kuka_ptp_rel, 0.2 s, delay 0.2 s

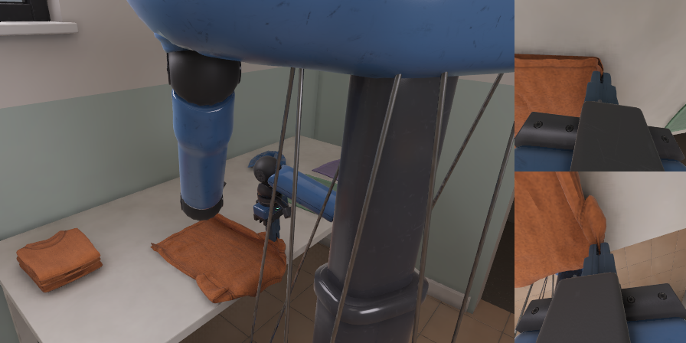R joints -38 -4 111 -9 -109 14, 350 -46 866, 6 -14 -99, 36 -92 15, 4. L joints -9 23 71 12 -86 34, 591 85 847, 11 -23 -97, 41 -88 26, 2. Torso joints 732. Base. Camera -504 365 1484, 85 -35 -40, -38 -93 2

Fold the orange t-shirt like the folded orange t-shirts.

R: PTP_REL {A1 -3.23, A2 0.47, A3 -1.11, A4 -1.93, A5 0.04, A6 1.05}
R: GRIP(0.0)
L: PTP_REL {A1 1.84, A2 -1.45, A3 1.33, A4 2.71, A5 0.98, A6 -1.99}
L: GRIP(0.0)
